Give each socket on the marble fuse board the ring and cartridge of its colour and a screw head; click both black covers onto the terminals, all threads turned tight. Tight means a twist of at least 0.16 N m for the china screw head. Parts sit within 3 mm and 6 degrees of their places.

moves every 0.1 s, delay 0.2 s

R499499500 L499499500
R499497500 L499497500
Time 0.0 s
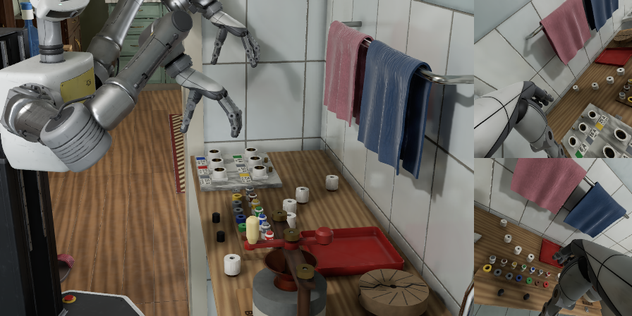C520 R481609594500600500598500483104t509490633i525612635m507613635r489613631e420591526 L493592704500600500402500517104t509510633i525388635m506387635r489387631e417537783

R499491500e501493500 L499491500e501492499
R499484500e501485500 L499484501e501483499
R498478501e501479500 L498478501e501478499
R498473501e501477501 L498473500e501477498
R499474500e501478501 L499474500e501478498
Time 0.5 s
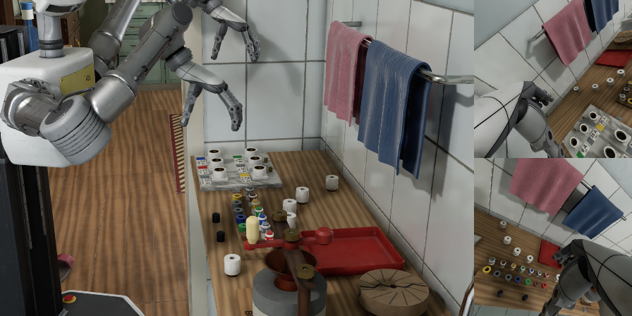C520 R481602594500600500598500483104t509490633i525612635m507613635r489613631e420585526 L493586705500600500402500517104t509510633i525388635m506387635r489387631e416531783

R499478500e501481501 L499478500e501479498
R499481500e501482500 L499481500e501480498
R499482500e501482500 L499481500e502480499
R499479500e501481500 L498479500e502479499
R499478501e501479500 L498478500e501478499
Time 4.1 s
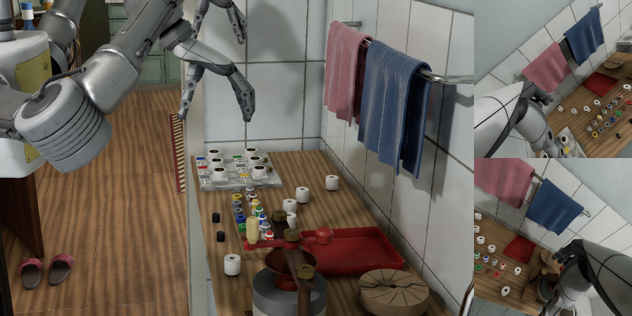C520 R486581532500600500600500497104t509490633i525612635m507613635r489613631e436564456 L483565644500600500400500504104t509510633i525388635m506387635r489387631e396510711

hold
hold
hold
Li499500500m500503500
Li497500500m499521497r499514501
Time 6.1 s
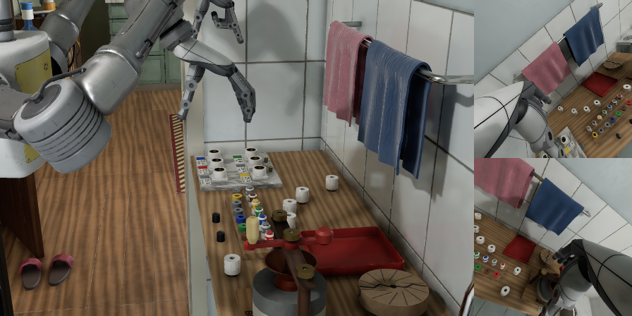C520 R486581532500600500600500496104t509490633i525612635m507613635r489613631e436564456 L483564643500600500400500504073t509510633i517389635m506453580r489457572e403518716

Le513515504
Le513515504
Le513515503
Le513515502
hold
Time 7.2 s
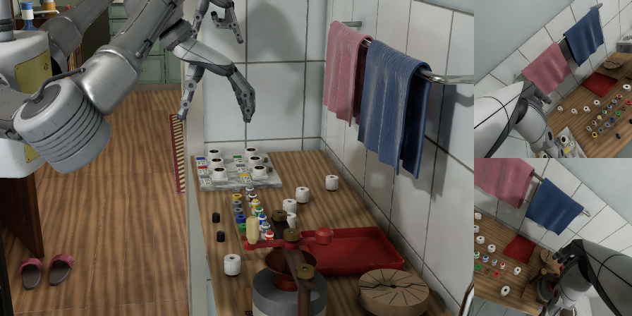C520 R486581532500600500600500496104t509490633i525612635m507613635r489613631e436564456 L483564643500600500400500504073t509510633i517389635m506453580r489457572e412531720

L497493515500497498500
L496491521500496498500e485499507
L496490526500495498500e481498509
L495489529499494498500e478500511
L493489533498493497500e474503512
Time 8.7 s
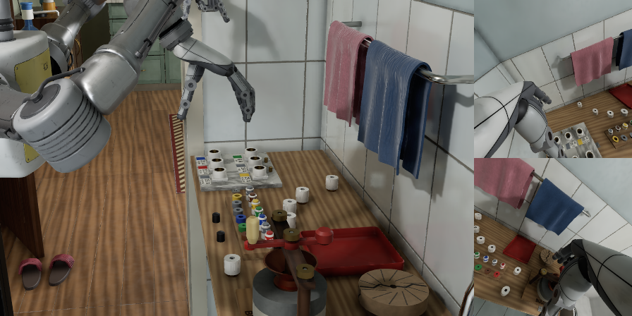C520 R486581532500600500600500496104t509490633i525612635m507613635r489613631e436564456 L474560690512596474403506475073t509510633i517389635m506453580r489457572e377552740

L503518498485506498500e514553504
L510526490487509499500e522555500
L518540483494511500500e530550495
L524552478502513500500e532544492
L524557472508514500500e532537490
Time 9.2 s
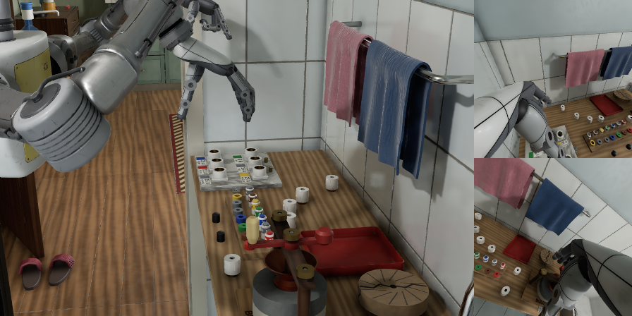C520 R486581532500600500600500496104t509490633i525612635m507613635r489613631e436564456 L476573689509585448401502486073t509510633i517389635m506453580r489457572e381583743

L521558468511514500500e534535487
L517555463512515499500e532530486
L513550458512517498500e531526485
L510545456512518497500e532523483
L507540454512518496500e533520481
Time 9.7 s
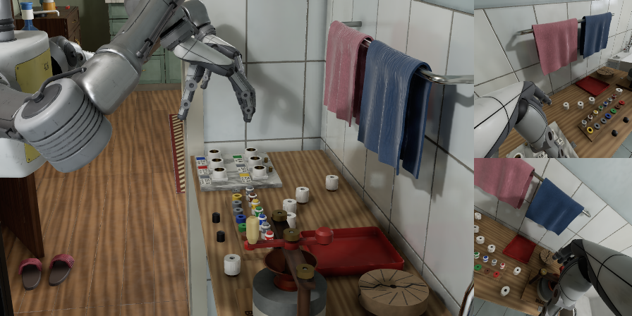C520 R486581532500600499600500496104t509490633i525612635m507613635r489613631e436564456 L488605672496592462401501515073t509510633i517389635m506453580r489457572e399603737

L504535454511517495500
L501530456510517495500
L499525459509516495500
L497521462508515495500
L496518466507514495500e520507485
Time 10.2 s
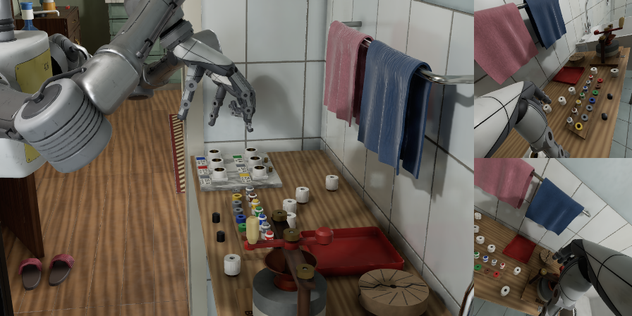C520 R486581532500600500600500496104t509490633i525612635m507613635r489613631e436563456 L492625648493599484412501548073t509510633i517389635m506453580r489457572e416613727

L495515471506512496500e517504487
L495511476505510497500e515504488
L495508481504509497500e512503490
L496506486502507497500e508503492
L497503492501504498500e505502495
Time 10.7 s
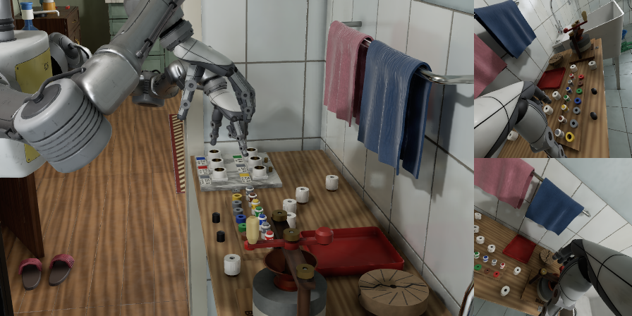C520 R486581532500600500600500496104t509490633i525612635m507613635r489613631e436563456 L490634632498600498426500567073t509510633i517389635m506453580r489457572e427617719

L498501497
hold
L499499500
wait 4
L498498500
hold
hold
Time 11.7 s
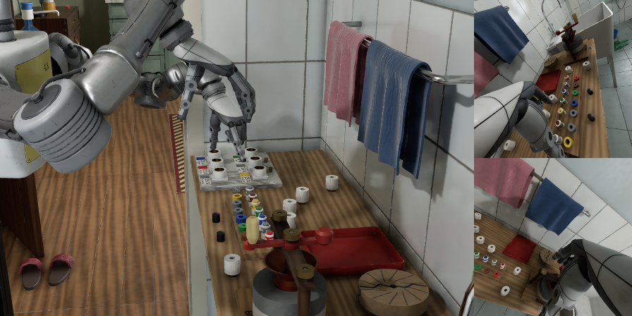C520 R486581532500600500600500496104t509490633i525612635m507613635r489613631e436564456 L489636629500600500429500571073t509510633i517389635m506453580r489457572e429618717

R499499498 L499500500t500498501i499501500
R498499491e489494492 L500502500t501494501i500504501
R498500482e479491485 L501504499t502491500i500506500
R497499474e473494481 L500504498t502490500i500507499
R497499469e472500481 L500505499500501500500t501494499i500507499
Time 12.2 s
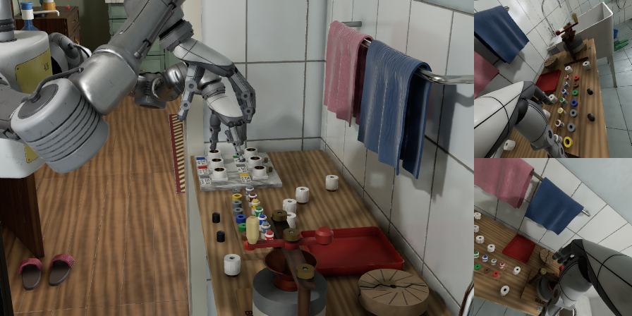C520 R486581530500600499600500496104t509490633i525612635m507613635r489613631e434562455 L490636629500600500429500571068t509508634i516394636m506453580r489457572e429618717

R498499470 L501505499t501495499i500507499
R499499475 L501505499t501493500i500509500
R499499481 L501505499t502491500i500510500
R498499486 L501506500500501500500t502490500i500510500
R498499493 L502507499t502489500i500510500
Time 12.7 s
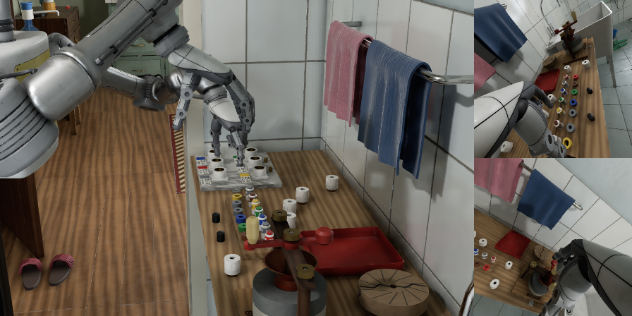C520 R485581515500600500600500497104t509490633i525612635m507613635r489613631e419561445 L490639628500600500430500571049t511495634i516406635m506453580r489457572e428620717

L502509499500501500500t502489500i500510500
L502510499500502500500t502491500i500504500
L503510498t500498500
L503510498500501500500t500493499i501512498m500500499r500499498
L502510498500502500500t500502500i500501500m500499500r500499500
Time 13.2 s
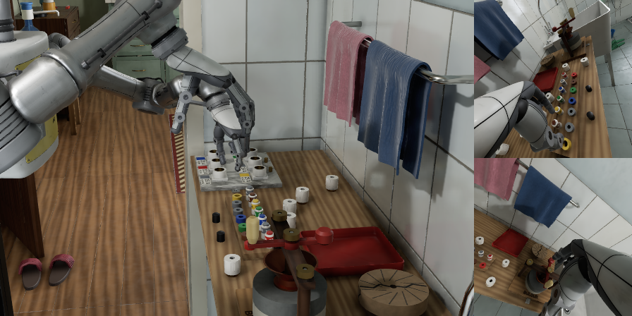C520 R485581511500600500600500496104t509490633i525612635m507613635r489613631e415561444 L492644628500600500432500573025t514479634i517421635m506453580r489457572e428622715

L502510499500502499500t500500501i499500501
L502510499t500492499i500507499r500501500
L502510499500501500500t502475494i503524493m500500497r500500497
L501509499t500498500i500501500m500500501r500501500
L501508499500501500500t498509502i498488503r500500501
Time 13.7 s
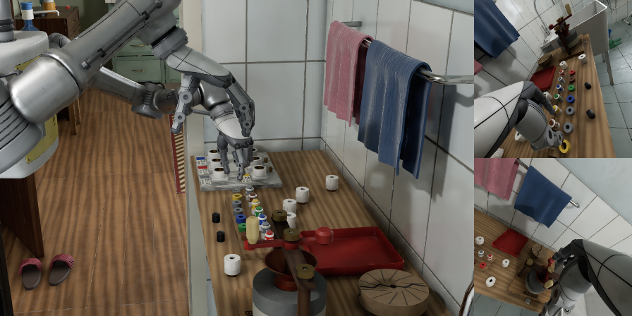C520 R485581511500600500600500496104t509490633i525612635m507613635r489613631e415561444 L494650627500600500434500575020t514475634i517425635m506453580r489456571e428625714

L501508499i498485503m500500502
L501508499500501499500
L502508499500502499500
L502508500
L501509499500501500500
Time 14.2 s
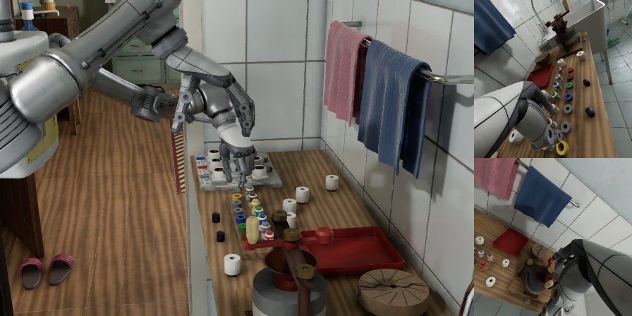C520 R485581511500600500600500496104t509490633i525612635m507613635r489613631e415561444 L495655626500600500435500576020t514475634i516424635m507453580r489457571e427627713

L500513499
L500516500
L499513501
L499508500
L499504500
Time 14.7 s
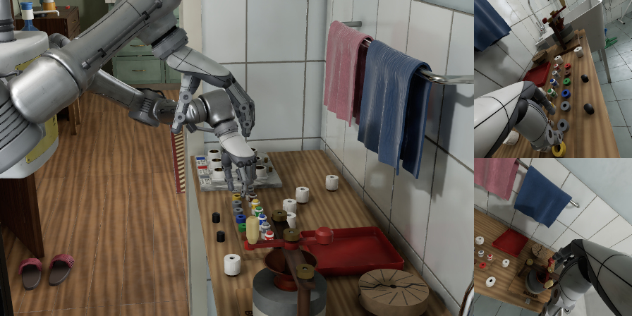C520 R485581511500600500600500496104t509490633i525612635m507613635r489613631e415561444 L496662625500600500437500577021t514475634i516424635m507453580r489457571e426630711

hold
hold
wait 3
R498498501
hold
hold
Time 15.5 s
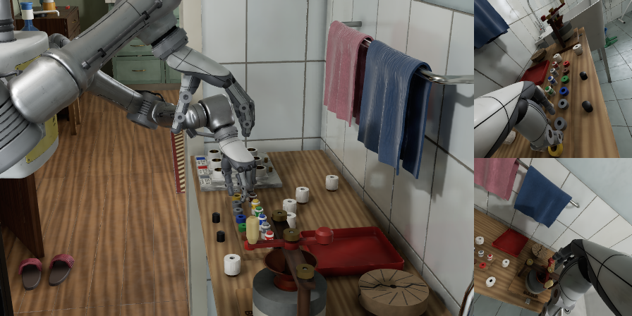C520 R485581511500600500600500496104t509490633i525612635m507613635r489613631e415561444 L496664625500600500437500577021t514475634i516424635m507453580r489457571e425631711

hold
L499501501
L500503501
L500504500
L499505500
L499505500
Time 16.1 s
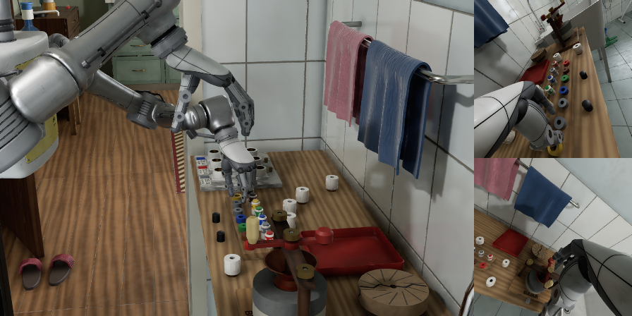C520 R485581511500600500600500496104t509490633i525612635m507613635r489613631e415561444 L496665626500600500437500577021t514475634i516424635m507453580r489457571e425631711

L499505500
L499505500
L499505500
L499504500
L499504501
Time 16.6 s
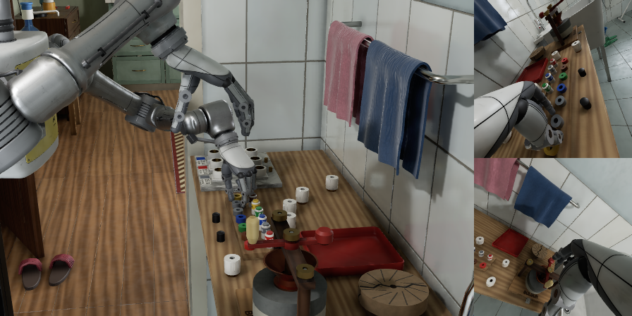C520 R485581511500600500600500496104t509490633i525612635m507613635r489613631e415561444 L496669625500600500437500577021t514475634i516424635m507453580r489457571e424633710

L499505501
L499499500
hold
hold
L499499501
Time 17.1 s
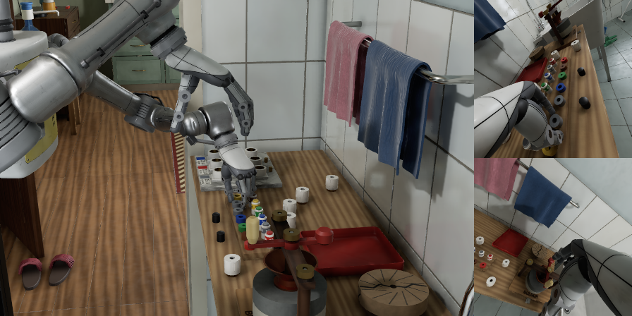C520 R485581511500600500600500496104t509490633i525612635m507613635r489613631e415561444 L496669625500600500437500577021t514475634i516423635m507453580r489457571e424633710

hold
hold
L499498501t501497500i500501500
L499497501t501494500i500503500
Li500503500
Lt501495500i500504500
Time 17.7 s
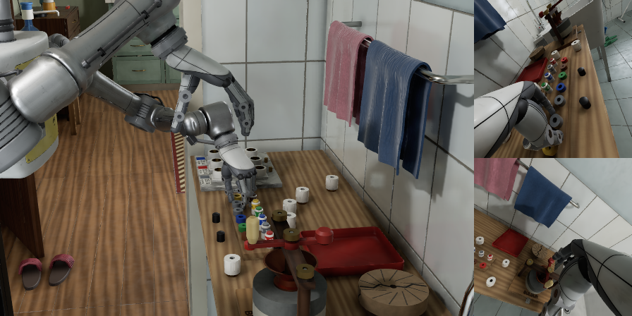C520 R485581511500600500600500496104t509490633i525612635m507613635r489613631e415561444 L496669625500600500437500577020t514475634i517424635m507453580r489457571e424633710

Lt501496500
Lt501496500i500504500
Lt500501500i500501500
Lt500497499i500503499m500500499
Lt501492498i501507498m500500497r500500497
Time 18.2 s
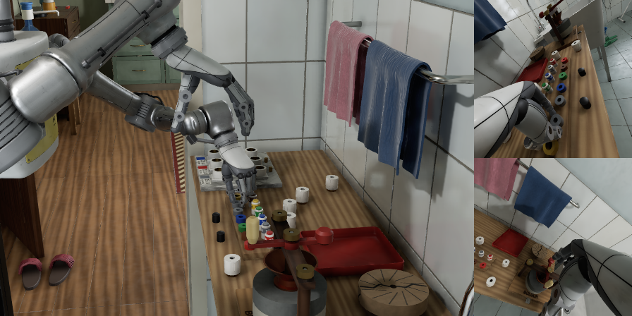C520 R485581511500600500600500496104t509490633i525612635m507613635r489613631e415561444 L496669625500600500437500577011t516467634i517428635m507453580r489457571e424633710

Lt501490497i501509498m500500496
L499498500t501490497r500500497
L499491500t501491498i501509498m500500497r500500497
L499482501t500491498m500500497r500500497
L499474502500499500500t500491498i501510498m500500497r500500497
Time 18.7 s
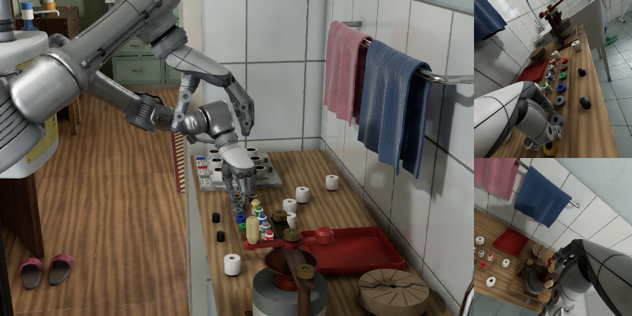C520 R485581511500600500600500496104t509490633i525612635m507613635r489613631e415561444 L496668625500600500437500577009t516466634i517429635m507453576r489457568e424633710

L498470506500496500500t501490497i501511497m500500497r500499497
L495473518500492500500t501490497m500500497r500499497
L491480531500489500500t500490497m500500497r500499497
L488488541500487500500t500489497m500500497r500499498
L487494548500487500500t500489497m500499498
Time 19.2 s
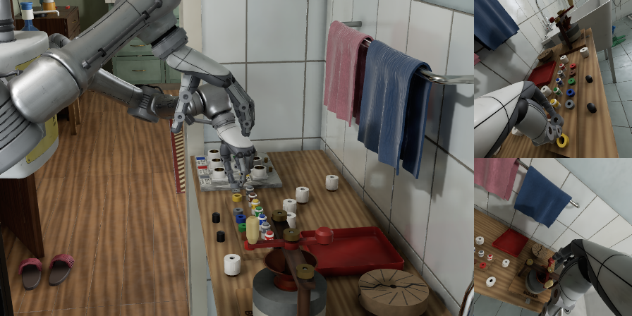C520 R485581511500600500600500496104t509490633i525612635m507613635r489613631e415561444 L495655631500600500430500572009t516466634i517429635m507453571r489456563e425627714

L487497550500489501500t500489497m500499498r500498499
L486499550500491501500t500489497
L487501550500495500500t500489497
L487502548t500489497
L488505544501501500500t500489497
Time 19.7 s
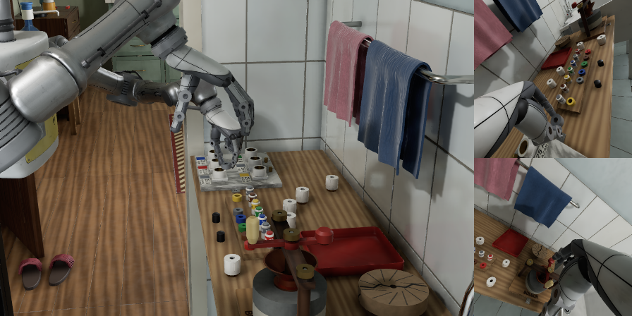C520 R485581511500600500600500496104t509490633i525612635m507613635r489613631e415561444 L488653657500600500417500556009t516466634i516430635m507452568r489453560e406619729

L490508536501502500500t500489497e475483511
L493512523500502500500t500489497e484496504
L496515511500502500500t500489497e493503500
L498513504t500489497
L499509500t500489497
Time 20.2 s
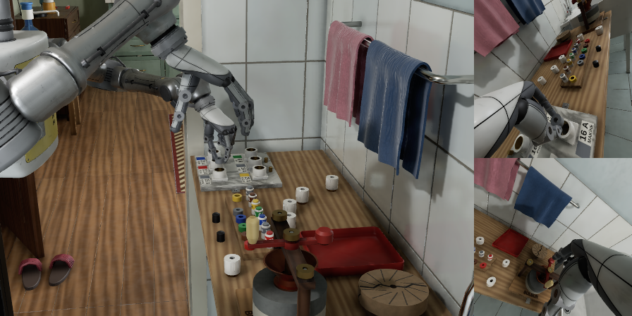C520 R485581512500600500600500496104t509490633i525612635m507613635r489613631e415561444 L483657676500600499418500558009t516466634i516430635m507452568r489453560e389608738

L499505499t500489497
Lt500489497
Lt500489497
Lt500489497
Lt500489497
L499501500t500489497
L499503500t500489497
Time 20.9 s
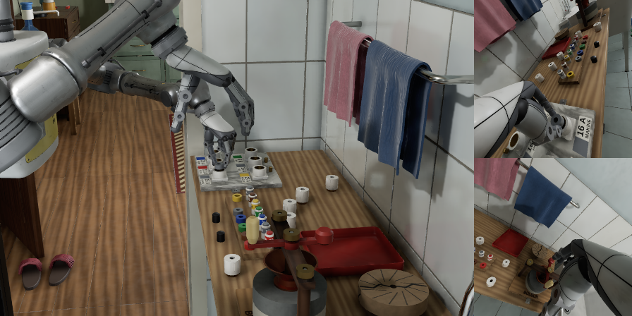C520 R485581512500600500600500496104t509490633i525612635m507613635r489613631e416561444 L483661676500600500419500558009t516466634i516430635m507452568r489453560e388610737

L499504500t500489497
L499504500t500489497
Lt500489497
Lt499489497
Lt500489497
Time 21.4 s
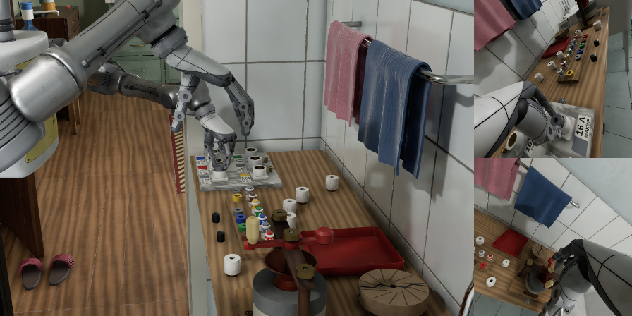C520 R485581512500600500600500496104t509490633i525612635m507613635r489613631e416561444 L483663676500600500419500558009t516466634i517430635m507452568r489453560e387612737

Lt499489497
L499501500t499492498i501507498
Lt500497499i501502499
L499500500t500500499i500499500
Lt500501500
Li500499500
Li500498500
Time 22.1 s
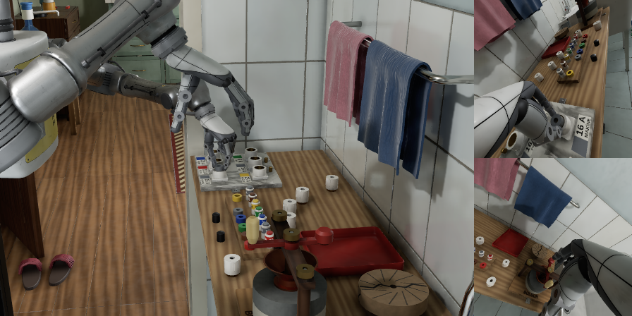C520 R485581512500600500600500496104t509490633i525612635m507613635r489613631e416561444 L483663676500600500419500558011t516468634i517429634m507452568r489453560e387612737

Lt500502500i500496501
Lt499507500i500491501m500501504r500501503
Li500494501m500501506r500501505
Lm500500506r500501506
L499497499i500501500m500500507r500501506
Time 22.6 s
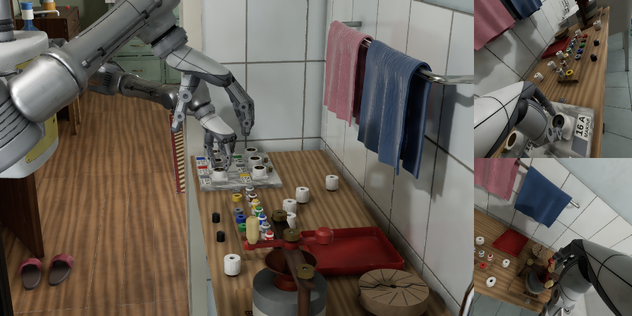C520 R485581512500600500600500496104t509490633i525612635m507613635r489613631e416561444 L483663676500600500419500558017t515472634i517425635m507452569r489453561e387612737

L499488498500501500500m500500506r500502505
L501480495500503500500r500502504
L505479485500506500500m500500502
L508482473500510500500
L511488463500514500500
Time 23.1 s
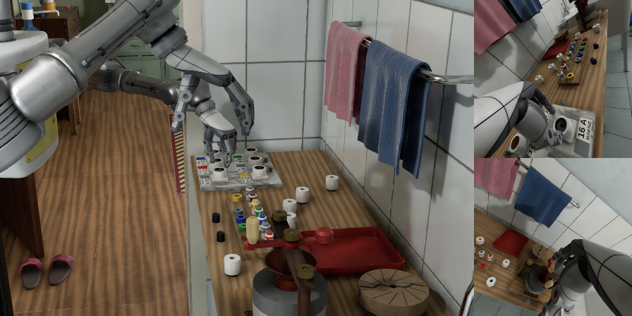C520 R485581512500600500600500496104t509490633i525612635m507613635r489613631e416561444 L483659675500600500420500560022t514476634i517422635m507453579r489456570e389609738

L513493457500516500500
L514497456500517500500
L513499456500517500500
L512502456499516500500
L512505459499515500500
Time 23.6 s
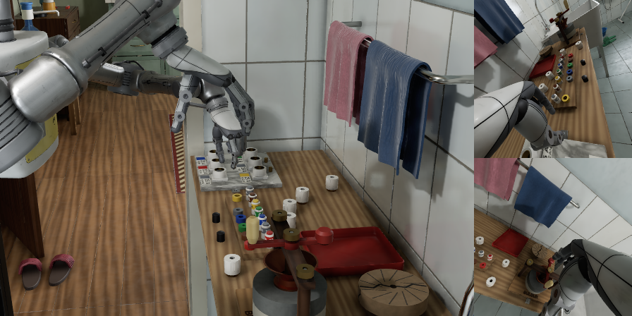C520 R485581512500600500600500496104t509490633i525612635m507613635r489613631e416561444 L490653656500600501438499579022t514476634i517422635m507453580r489457571e408612731

L509511469500511500500
L506515480500507499500
L502518491499504499500
L500517498
L499514500
